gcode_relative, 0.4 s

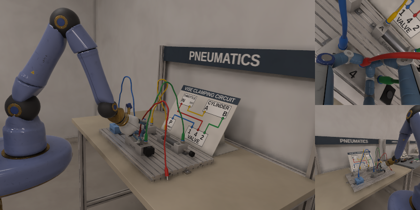R 515 -80 85, 75 25 -62, 31 -95 0, 8, tips 0 -16 133, 7 7 131, -4 9 130. Base. Camera 22 -939 461, 54 81 -23, 84 -54 6

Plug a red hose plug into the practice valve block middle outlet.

G91 G1 X0.4 Y0.6 Z0.0 A0.0 B0.0 C0.0 S22.7
M100 (thumb) 0.0 -10.3 1.9
M100 (index) 11.9 6.4 2.7
M100 (middle) -11.5 5.8 3.1
